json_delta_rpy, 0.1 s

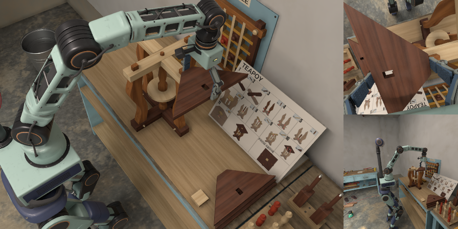R 536 -180 404, -1 3 -100, 2 100 3, 134. Base. Camera -1 -705 1247, 37 46 -81, 79 -61 1

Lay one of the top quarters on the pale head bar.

{"arm": {"position": {"x": 1.3, "y": 24.9, "z": 5.9}, "rotation": {"roll": 0.0, "pitch": -0.2, "yaw": 0.0}, "grip": 0.90}}
